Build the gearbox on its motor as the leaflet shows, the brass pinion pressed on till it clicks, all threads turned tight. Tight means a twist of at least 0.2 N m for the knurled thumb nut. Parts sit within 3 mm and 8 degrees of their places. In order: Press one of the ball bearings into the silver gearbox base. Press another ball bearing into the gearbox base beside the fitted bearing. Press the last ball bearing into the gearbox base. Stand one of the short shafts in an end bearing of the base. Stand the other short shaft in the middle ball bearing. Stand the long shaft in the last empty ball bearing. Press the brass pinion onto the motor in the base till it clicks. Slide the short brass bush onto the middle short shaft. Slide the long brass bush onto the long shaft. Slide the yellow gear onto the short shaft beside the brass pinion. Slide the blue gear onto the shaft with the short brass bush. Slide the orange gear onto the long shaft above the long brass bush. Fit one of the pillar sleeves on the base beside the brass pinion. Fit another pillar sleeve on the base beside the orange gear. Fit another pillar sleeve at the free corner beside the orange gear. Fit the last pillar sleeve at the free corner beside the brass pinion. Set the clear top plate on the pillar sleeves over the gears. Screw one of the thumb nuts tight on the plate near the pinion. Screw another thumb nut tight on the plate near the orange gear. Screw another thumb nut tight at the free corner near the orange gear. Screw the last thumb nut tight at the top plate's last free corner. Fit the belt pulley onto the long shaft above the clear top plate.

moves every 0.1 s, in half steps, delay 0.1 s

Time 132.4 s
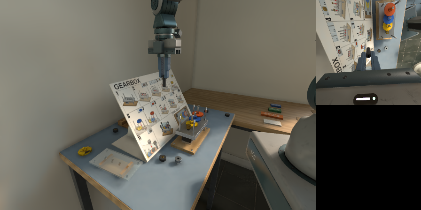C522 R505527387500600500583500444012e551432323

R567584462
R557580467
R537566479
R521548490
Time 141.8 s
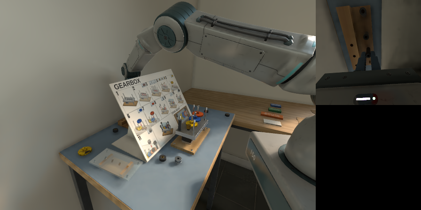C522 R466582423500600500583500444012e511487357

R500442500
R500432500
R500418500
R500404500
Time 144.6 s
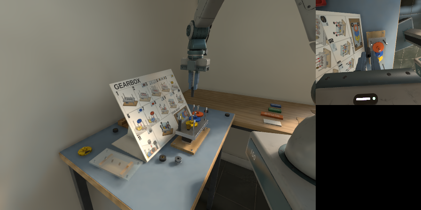C522 R538545408500600500583500444012e551435338

R507524497
R503512499
hold
hold
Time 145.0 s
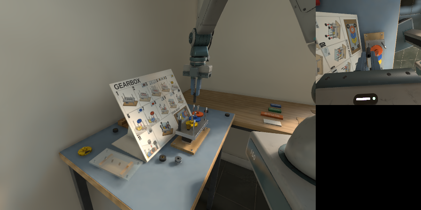C522 R539549408500600500583500444012e550436340

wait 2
R498502496
R495504492
R495506490
R497508493
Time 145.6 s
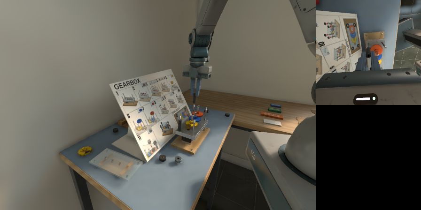C522 R539550407500600500583500444012e550436340

R499508497
R500510500
R500510500
R500510500496500502500
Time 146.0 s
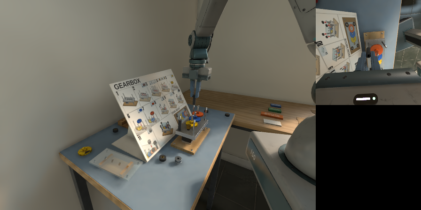C522 R538552407500600500583500444012e550436340

R502510501495500504500
R502510504495500504500
R502508504496500502500
R501508503497500501500
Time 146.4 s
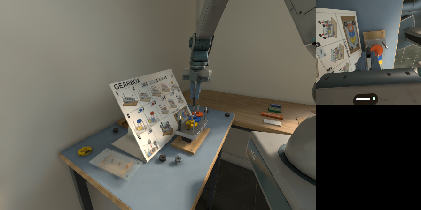C522 R539554407498600497583500444012e549437342

R502508501
R500508500503500499500
R500506500
hold
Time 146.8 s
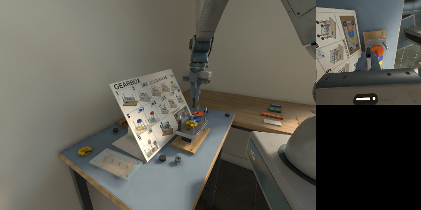C522 R539555407498600497583500444012e549438344

R500500500501500498500
R500500500
hold
R500506500
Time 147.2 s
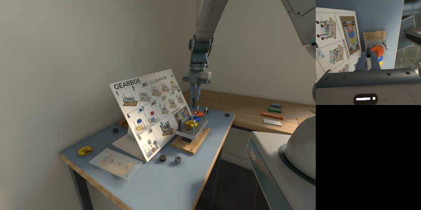C522 R539556407498600498583500444012e548438343

R501520498504500498500
R499536497505500496500
R499548497
R498550499501500498500
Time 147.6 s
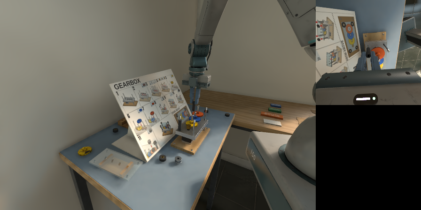C522 R538560407500600500583500444012e547439344

R500540500
R501526498
hold
hold
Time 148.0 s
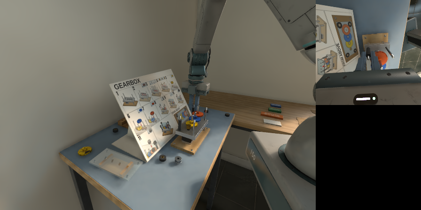C522 R538568406500600500583500444012e544443348

R500500500500500500510
hold
hold
R500486500
